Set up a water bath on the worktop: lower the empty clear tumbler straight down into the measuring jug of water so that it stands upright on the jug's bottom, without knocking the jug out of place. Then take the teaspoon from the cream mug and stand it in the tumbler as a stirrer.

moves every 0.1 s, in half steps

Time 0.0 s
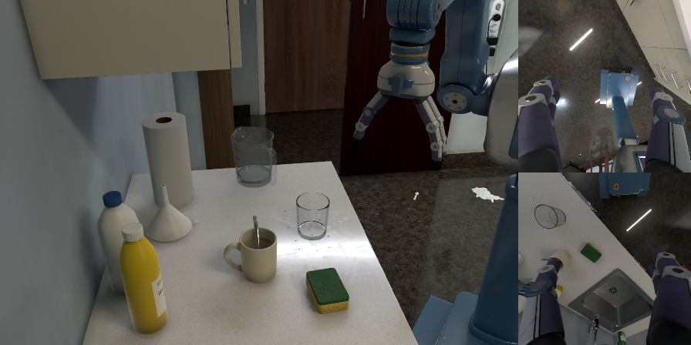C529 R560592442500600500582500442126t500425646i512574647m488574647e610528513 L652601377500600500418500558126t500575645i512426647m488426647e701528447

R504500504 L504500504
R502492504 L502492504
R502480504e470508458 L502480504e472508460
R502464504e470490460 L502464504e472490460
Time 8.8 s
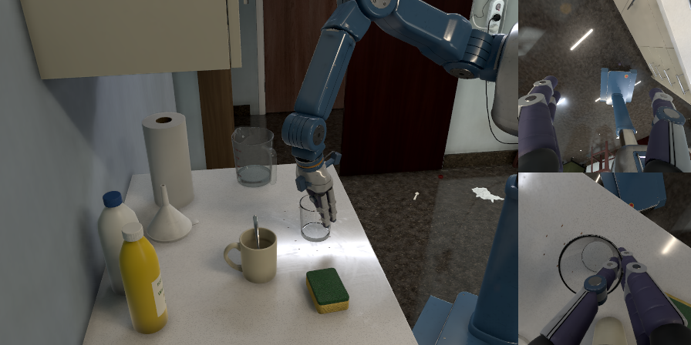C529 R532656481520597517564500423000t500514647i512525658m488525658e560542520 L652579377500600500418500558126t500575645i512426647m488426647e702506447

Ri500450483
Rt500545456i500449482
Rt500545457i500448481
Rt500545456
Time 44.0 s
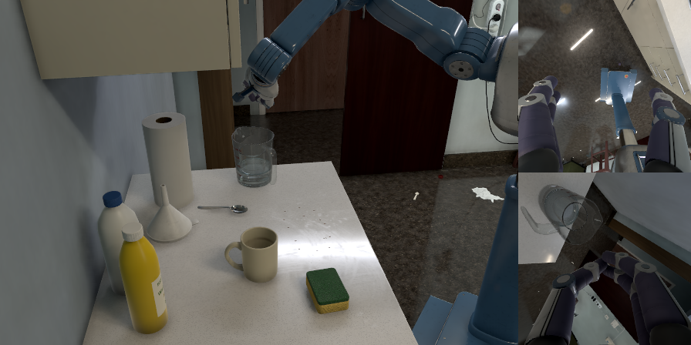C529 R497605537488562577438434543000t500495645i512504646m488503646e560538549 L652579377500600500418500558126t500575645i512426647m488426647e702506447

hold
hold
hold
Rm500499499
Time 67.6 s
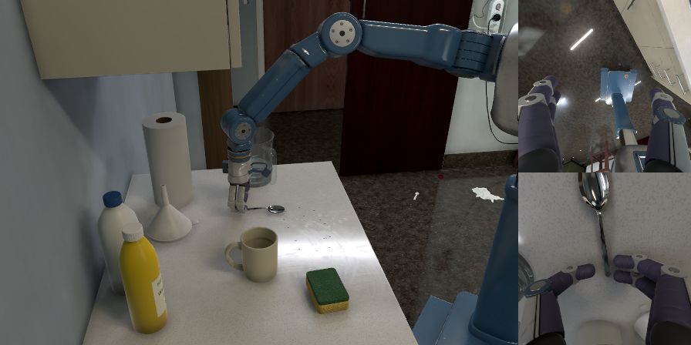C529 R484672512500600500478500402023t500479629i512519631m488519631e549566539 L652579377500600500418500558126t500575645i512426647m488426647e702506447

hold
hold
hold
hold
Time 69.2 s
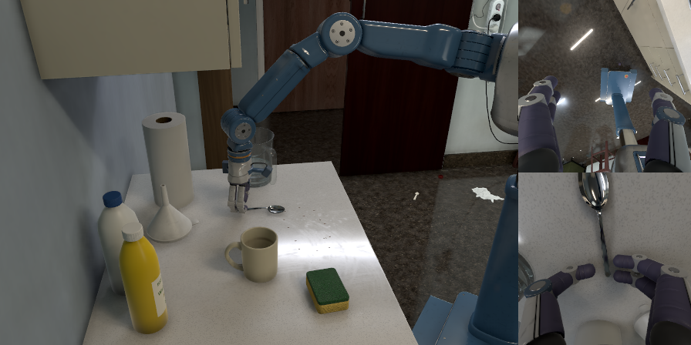C529 R484672512500600500478500402023t500479629i512519631m488519631e549566539 L652579377500600500418500558126t500575645i512426647m488426647e702506447

hold
hold
hold
hold
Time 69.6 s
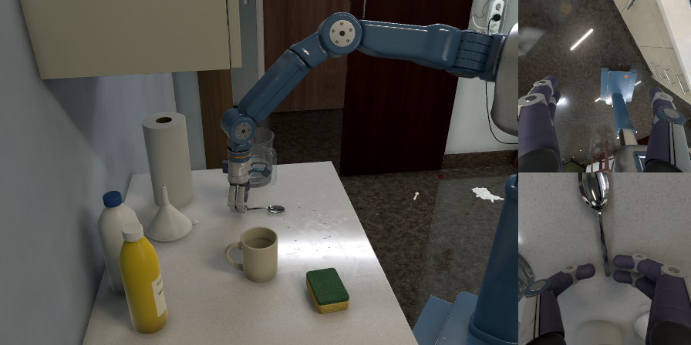C529 R484672512500600500478500402023t500479629i512519631m488519631e549566539 L652579377500600500418500558126t500575645i512426647m488426647e702506447

hold
hold
hold
hold
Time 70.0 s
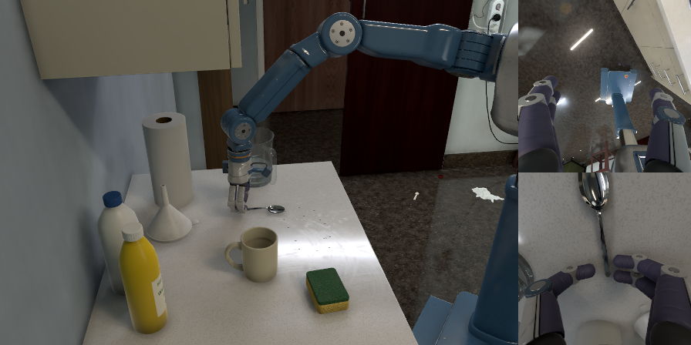C529 R484672512500600500478500402023t500479629i512519631m488519631e549566539 L652579377500600500418500558126t500575645i512426647m488426647e702506447

hold
hold
hold
hold
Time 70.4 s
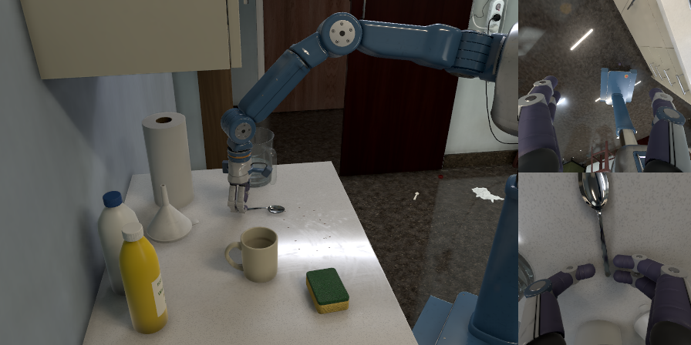C529 R484672512500600500478500402023t500479629i512519631m488519631e549566539 L652579377500600500418500558126t500575645i512426647m488426647e702506447

hold
hold
hold
hold
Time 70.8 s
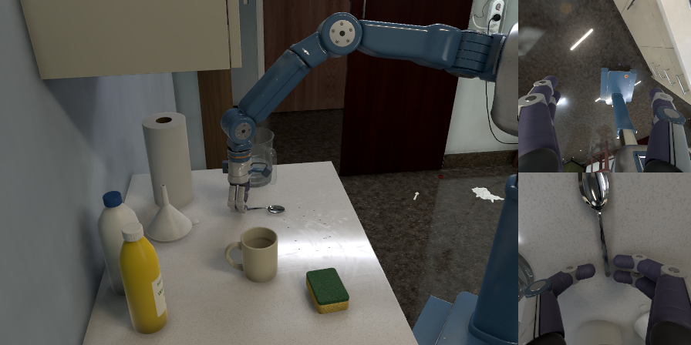C529 R484672512500600500478500402023t500479629i512519631m488519631e549566539 L652579377500600500418500558126t500575645i512426647m488426647e702506447

hold
hold
hold
hold
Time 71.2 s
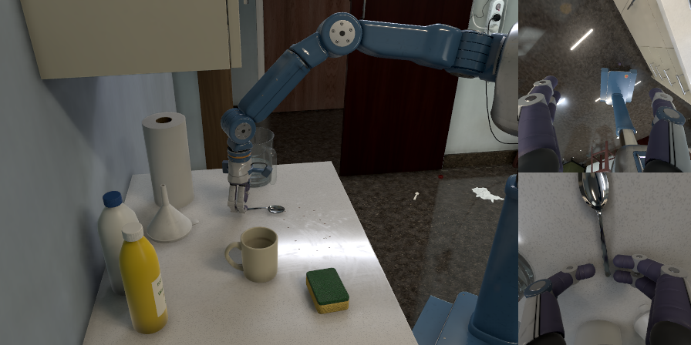C529 R484672512500600500478500402023t500479629i512519631m488519631e549566539 L652579377500600500418500558126t500575645i512426647m488426647e702506447

hold
hold
hold
hold
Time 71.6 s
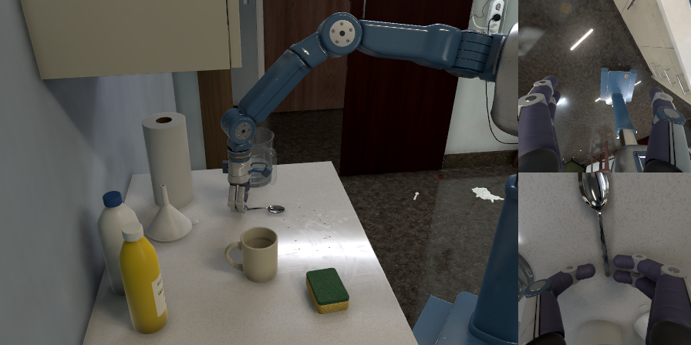C529 R484672512500600500478500402023t500479629i512519631m488519631e549566539 L652579377500600500418500558126t500575645i512426647m488426647e702506447

hold
hold
hold
hold
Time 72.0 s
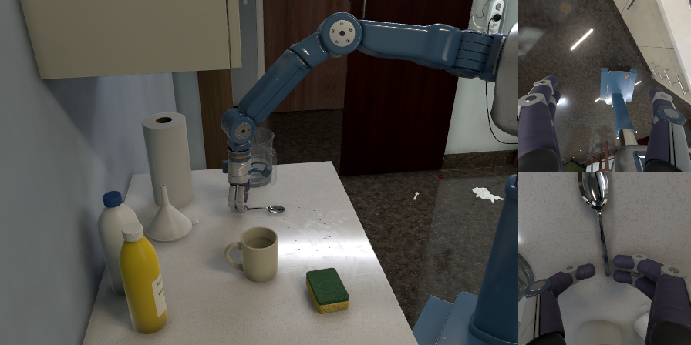C529 R484672512500600500478500402023t500479629i512519631m488519631e549566539 L652579377500600500418500558126t500575645i512426647m488426647e702506447

hold
hold
hold
hold
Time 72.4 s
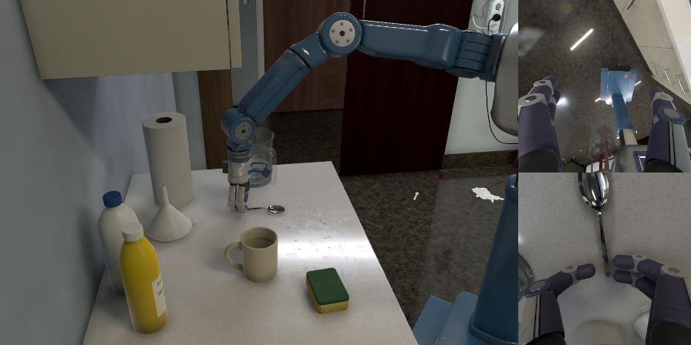C529 R484672512500600500478500402023t500479629i512519631m488519631e549566539 L652579377500600500418500558126t500575645i512426647m488426647e702506447

hold
hold
hold
hold
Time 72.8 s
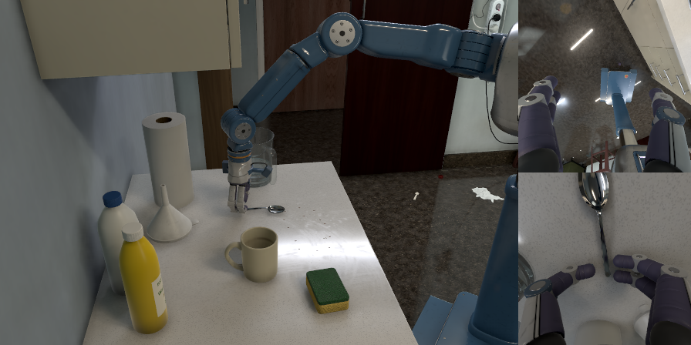C529 R484672512500600500478500402023t500479629i512519631m488519631e549566539 L652579377500600500418500558126t500575645i512426647m488426647e702506447

hold
hold
R506496510500498500500t500502500i500499500m500499500
R504500510500496500500
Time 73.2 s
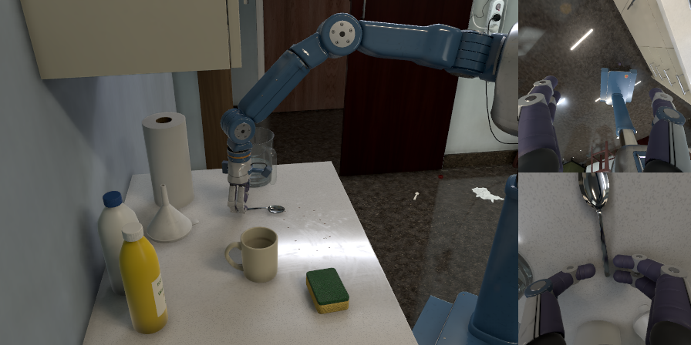C529 R484673512500600500480500402022t500480629i512518631m488519631e549566539 L652579377500600500418500558126t500575645i512426647m488426647e702506447

R504504510502496500500
R504506510502496500500
R504504508502494500500
R504502508
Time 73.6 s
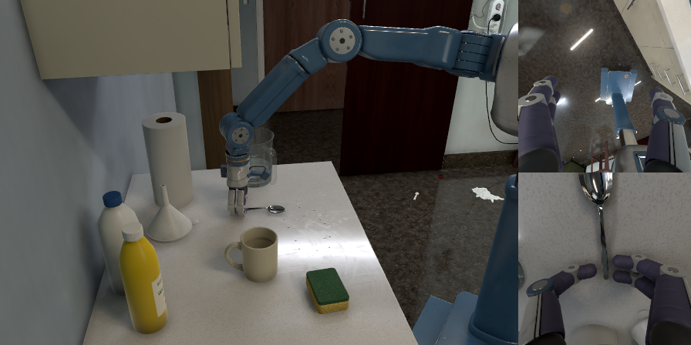C529 R483675512500600500484501401020t500481629i512518631m488518631e549568536 L652579377500600500418500558126t500575645i512426647m488426647e702506447

R506498510500498502500
hold
hold
R508494510
